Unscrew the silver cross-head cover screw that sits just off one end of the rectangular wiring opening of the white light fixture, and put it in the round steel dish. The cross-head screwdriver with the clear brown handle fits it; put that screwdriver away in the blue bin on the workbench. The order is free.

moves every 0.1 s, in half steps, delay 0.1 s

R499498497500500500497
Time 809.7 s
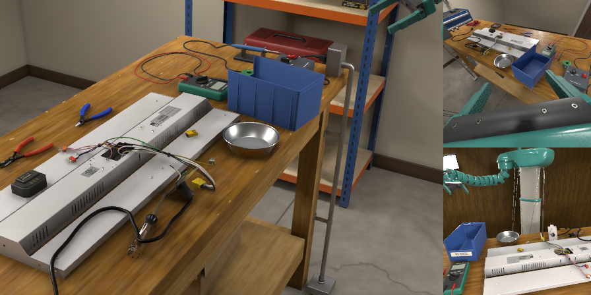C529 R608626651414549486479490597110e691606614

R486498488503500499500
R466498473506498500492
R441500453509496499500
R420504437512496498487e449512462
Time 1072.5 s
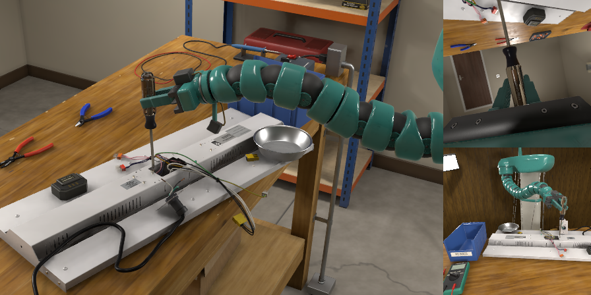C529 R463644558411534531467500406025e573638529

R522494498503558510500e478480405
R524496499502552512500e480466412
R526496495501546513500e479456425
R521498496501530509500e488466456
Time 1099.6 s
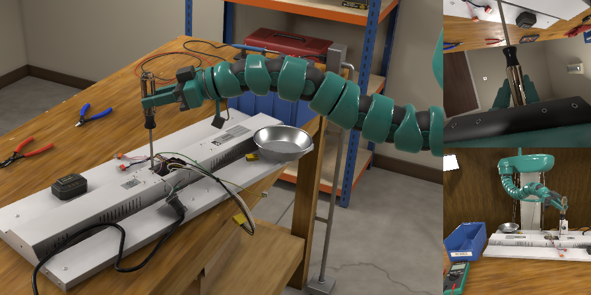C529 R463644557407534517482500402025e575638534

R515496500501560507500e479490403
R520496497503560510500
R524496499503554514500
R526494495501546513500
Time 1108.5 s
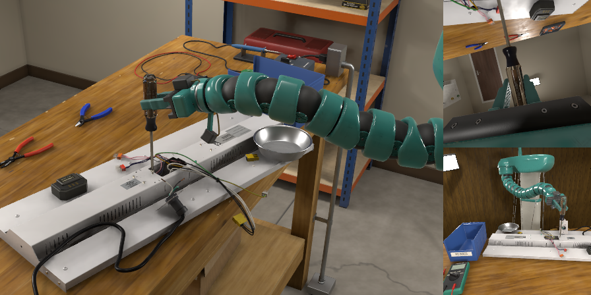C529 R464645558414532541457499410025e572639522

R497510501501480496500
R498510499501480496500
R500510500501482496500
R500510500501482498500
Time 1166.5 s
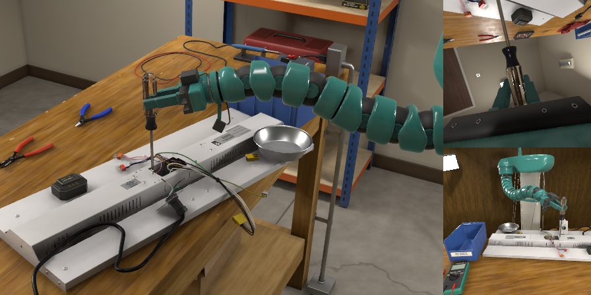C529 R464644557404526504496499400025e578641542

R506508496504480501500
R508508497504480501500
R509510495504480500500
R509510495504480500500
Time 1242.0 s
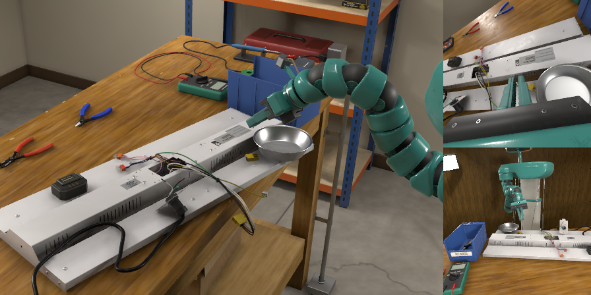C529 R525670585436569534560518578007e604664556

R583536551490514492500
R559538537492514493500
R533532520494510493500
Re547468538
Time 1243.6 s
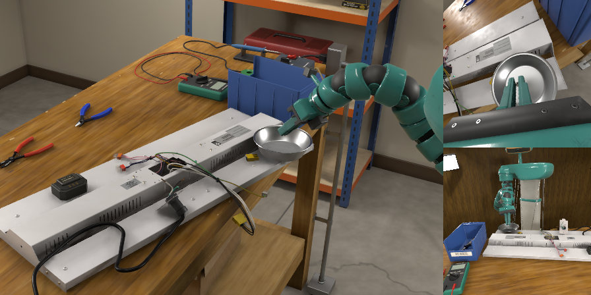C529 R543683597445576535570519569007e624663570

R496534500
R496528499499500497500
R498522499
R500516500499500497513
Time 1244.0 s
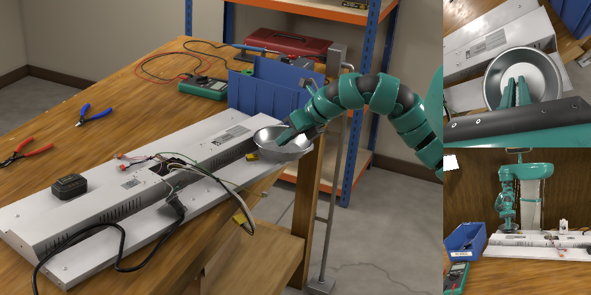C529 R543690598447578533570518569007e623667569

R501508498
R501502498500500500500
hold
hold
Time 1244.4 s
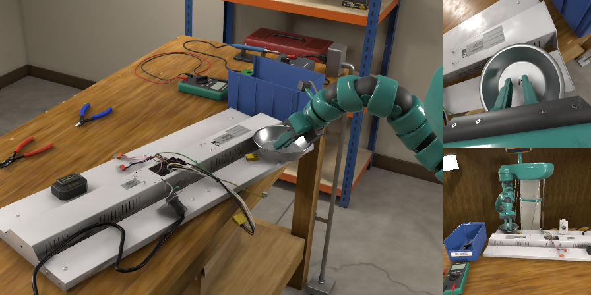C529 R543692598448578533571518569020e623668568

hold
hold
hold
R499500497
R500502496
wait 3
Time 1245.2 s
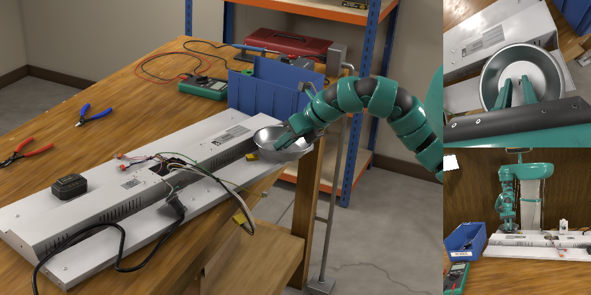C529 R543692597448578533571518569020e623669568

R500488496
R499474493
R497454481
R491440468500500500480
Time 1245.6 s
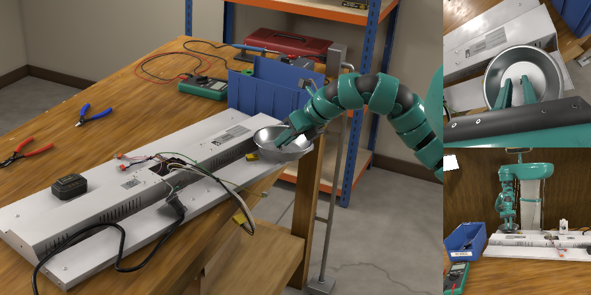C529 R543689597448579533571518568020e622667568

R482438449
R473446433501500498500
R466464424502500494500
R464480419503500493500
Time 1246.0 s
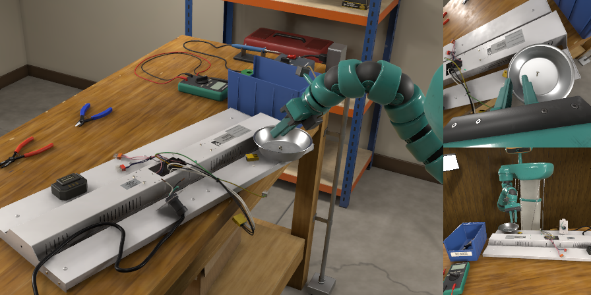C529 R538677586448579533571517569014e616660564

R462498418504500491500
R464516419505500487500
R468538429506500485500
R475554440505502487500
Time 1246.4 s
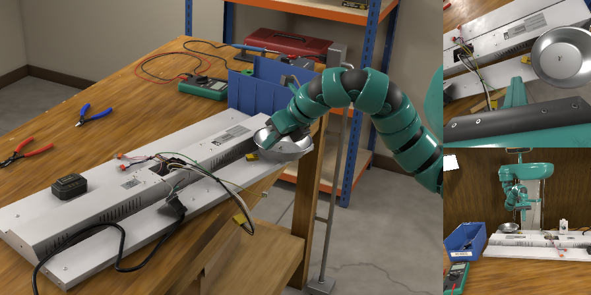C529 R530678569455582535572510569000e604658549

R483560461504500491500
R492552477502500494500
R500532494
hold
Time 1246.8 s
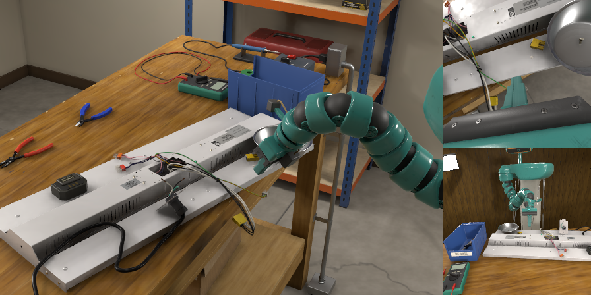C529 R527690562460584537572504569000e599664538

hold
R501498498
hold
R501506498501500498500
R503516499499500497500
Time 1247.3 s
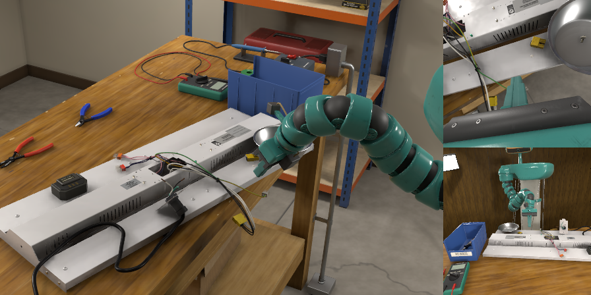C529 R527691562460584537572504569000e599665538

R503524499497500497500
R502526501495500496500
R501524498495500496500
R501518498
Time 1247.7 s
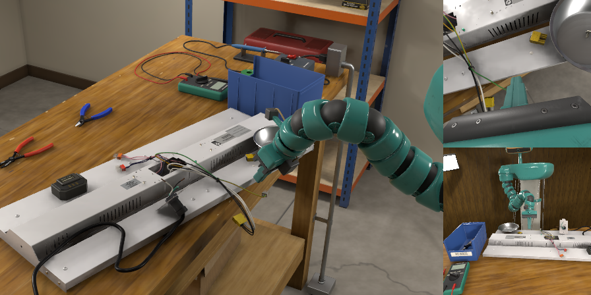C529 R527695563462586536573503569000e599666538

R498512499
R497504503
R494500504
R491500505
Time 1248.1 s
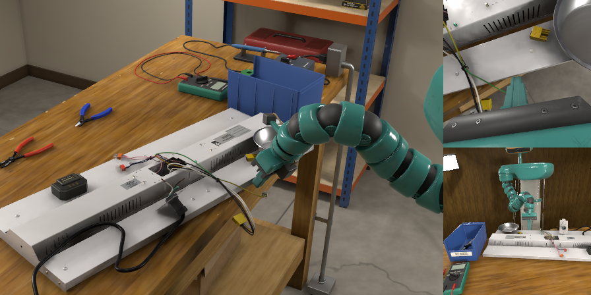C529 R526698563463586535573503569000e598668538

R489500511
R485500520502498501500
R483502526502496501500
R479498526502496501500
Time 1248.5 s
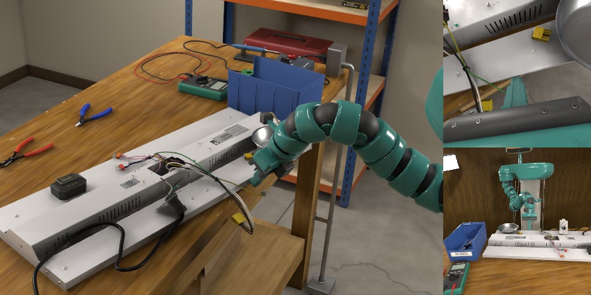C529 R525699564463587534572503569000e597667537

R475496524503494503500
R474496528503494503500
R474500533503496503500e486488497
R473500530501494503500e486484497
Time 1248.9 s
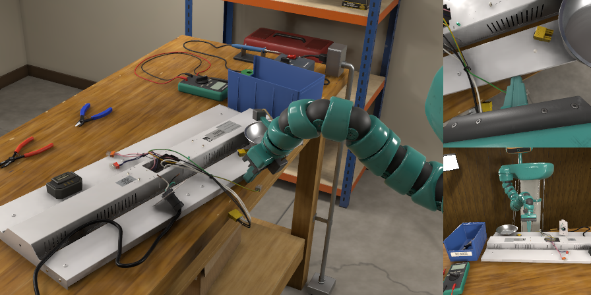C529 R521699569462586533569503572000e594665537

R473498530503494503500
R473494530503494503500
R473498530503494503500
R473498530503494503500
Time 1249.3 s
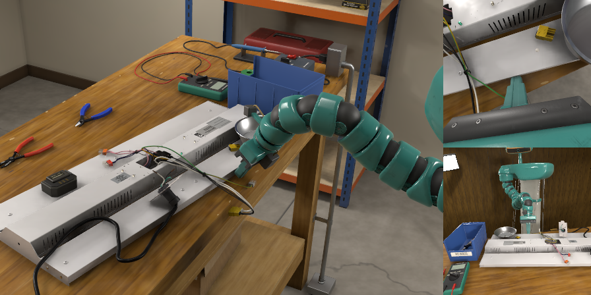C529 R516699574460586532566503575000e591662537

R474498526501496503500
R478496521501496503500
R482496517
R487498512501498503500
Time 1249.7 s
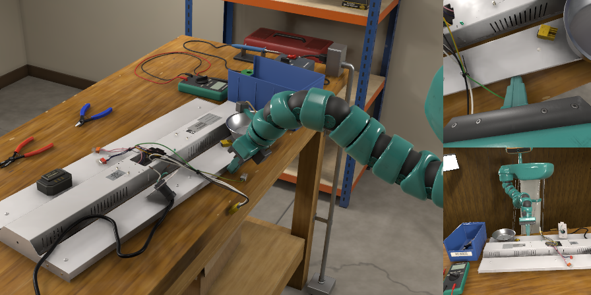C529 R512699579458585531563503578000e587659537

hold
R494498509
R495498507
hold
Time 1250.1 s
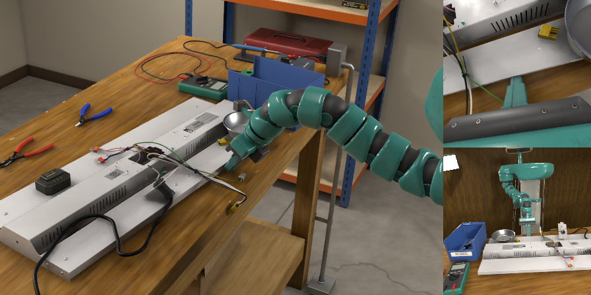C529 R510699580457585530562503579000e586658538

hold
R492498510503500503500
R488498513
R484498517503498503500
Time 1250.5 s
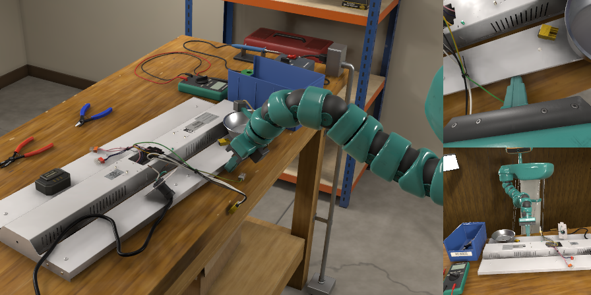C529 R510699580457585530562503579000e586659538

R480496522502498505500
R475496529503498508500
R471496529504496506500e488496519
R472498527502494505500
